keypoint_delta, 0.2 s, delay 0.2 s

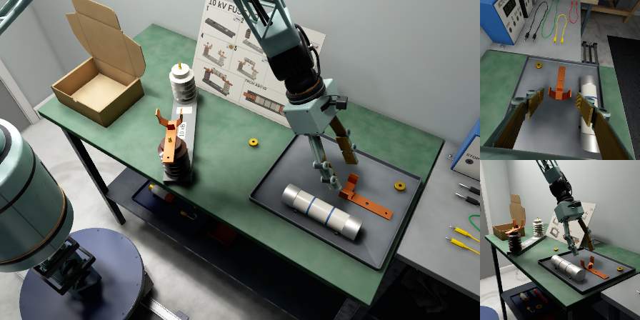R 244 818 582, 44 84 -31, -56 -1 -83, 88. Base. Camera 918, -2 80 60, 100 3 0

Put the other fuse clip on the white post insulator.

R502508498503498500503498500 B500500500
